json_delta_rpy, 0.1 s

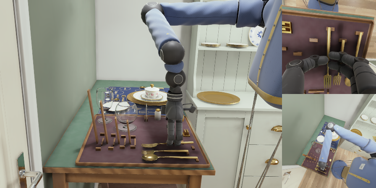R 490 152 28, -2 8 -100, -19 98 8, 0, tips 0 -14 159, 15 8 160, -15 8 160. Base. Camera 474 1110 510, 15 -95 -28, -99 -16 3

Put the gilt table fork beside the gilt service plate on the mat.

{"arm": {"position": {"x": 0.2, "y": 0.2, "z": 8.8}, "thumb": {"thumb_x": 0.0, "thumb_y": 1.7, "thumb_z": -1.2}}}
